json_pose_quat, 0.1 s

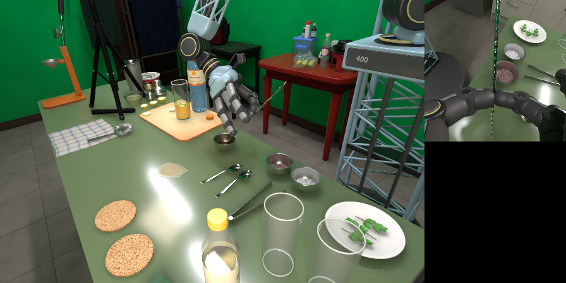R 525 -167 141, -20 76 -62, 93 34 12, 0, tips 0 -12 159, 30 95 176, 0 7 160, -30 95 176. Camera 1013 353 475, -47 -72 -51, -82 57 -7
{"arm": {"position": [0.525, -0.167, 0.141], "rotation": [0.326, -0.496, -0.750, -0.294], "gripper": 0.000, "thumb": [0.000, -0.012, 0.159], "index": [0.030, 0.095, 0.176], "middle": [0.000, 0.007, 0.160], "ring": [-0.030, 0.095, 0.176]}}

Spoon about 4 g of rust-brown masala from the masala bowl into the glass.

{"arm": {"position": [0.525, -0.166, 0.118], "rotation": [0.304, -0.499, -0.761, -0.282], "thumb": [0.000, -0.002, 0.154], "middle": [0.000, -0.016, 0.141], "ring": [-0.030, 0.095, 0.175]}}
